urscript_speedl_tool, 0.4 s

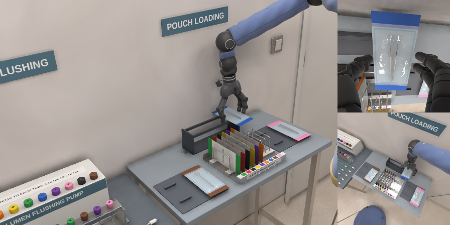R 255 750 1483, 10 99 6, 81 -11 57, 97, tips 0 -60 177, 15 59 178, -15 59 178. Base. Camera 859, -3 44 90, 100 6 0

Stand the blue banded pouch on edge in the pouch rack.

speedl(in_tool([-0.002, 0.020, -0.017, 0.54, 0.01, 0.00]), a=5)
rq_move(109)
set_thumb([0.000, 0.011, 0.000])
set_index([0.000, -0.011, 0.000])
set_middle([0.000, -0.012, 0.000])
set_base([0.000, 0.000, 0.000])
